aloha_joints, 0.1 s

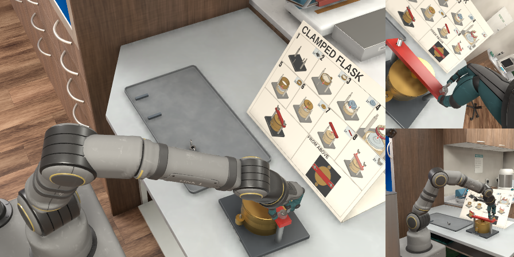R joints 78 22 52 99 5 35 -37, 491 -214 128, 0 1 -100, 100 1 0, 19, tips 13 18 104, 13 61 105, 5 38 53. Torso joints 529. Base. Camera 27 -698 1038, 32 62 -72, 89 -46 0
[1.367, 0.387, 0.906, 1.735, 0.079, 0.608, -0.641, 0.24, 0.013, 0.018, 0.104, 0.013, 0.061, 0.105, 0.005, 0.038, 0.053, 0.529, 0.000, 0.000, 0.000]

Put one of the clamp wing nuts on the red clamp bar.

[1.368, 0.384, 0.907, 1.732, 0.080, 0.614, -0.641, 0.26, 0.013, 0.017, 0.104, 0.013, 0.063, 0.105, 0.005, 0.038, 0.053, 0.529, 0.000, 0.000, 0.000]
